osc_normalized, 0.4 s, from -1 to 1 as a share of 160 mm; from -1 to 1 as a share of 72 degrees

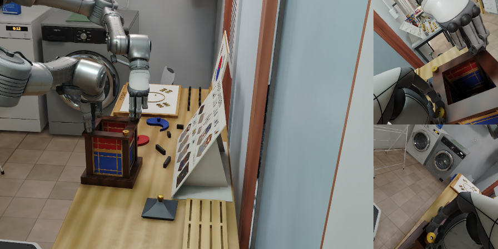R 456 -47 196, 0 -1 -100, -22 98 -1, 9, tips 16 37 134, 27 67 137, 6 56 132, -11 46 60. L 578 75 196, 0 0 -100, -22 98 0, 8, tips 17 -38 133, 27 -68 137, 6 -56 132, -11 -47 60. Base. Camera 848 -1397 842, -6 91 -41, 100 9 4

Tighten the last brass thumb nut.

[0.000, -0.001, 0.019, 0.003, 0.003, 0.147, 0.60, -0.008, -0.042, 0.003, -0.002, 0.039, 0.000, -0.001, 0.071, 0.008, 0.000, -0.008, 0.020, -0.001, -0.004, 0.019, -0.004, -0.002, 0.144, 0.58, -0.008, 0.048, 0.003, -0.004, -0.037, -0.005, 0.004, -0.073, 0.009, 0.000, 0.010, 0.019, 0.000, 0.000, 0.000]
